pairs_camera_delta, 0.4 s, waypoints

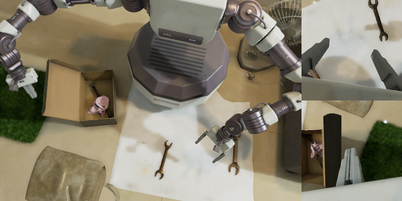R -535 -14 1069, 15 72 68, -94 32 -13, 0. L 262 236 1082, -37 62 69, -63 -71 30, 104. Camera 1233, 0 -39 -92

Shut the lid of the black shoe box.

R: position x=-1 y=+17 z=+42 rotation rx=+0.3 ry=-0.7 rz=+0.3 | L: position x=+0 y=+0 z=+0 rotation rx=+0.0 ry=-0.1 rz=+0.0
